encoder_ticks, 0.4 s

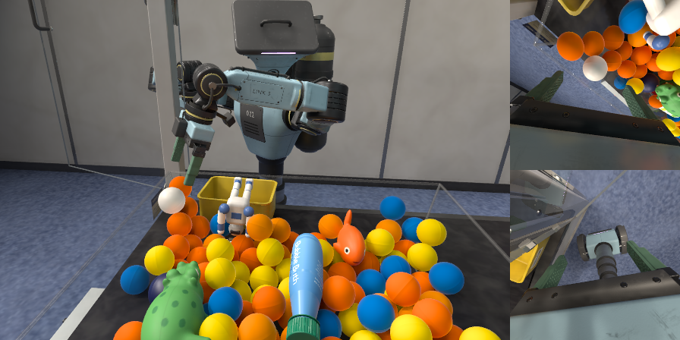R joints 106 13 -81 99 -72 100 -90, 357 10 1057, 0 0 -100, 0 -100 0, 110. L joints 120 49 -108 74 111 -81 12, 565 330 1092, 29 -19 -94, 23 96 -13, 110. Torso joints 213. Camera 895 1017 1390, -58 -72 -38, -78 62 0
3257,2194,1132,3180,1229,3184,1019,110,3417,2600,824,2886,3310,1128,2181,110,213

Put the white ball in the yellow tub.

3255,2194,1131,3181,1227,3183,1020,110,3412,2601,824,2889,3308,1134,2182,107,213
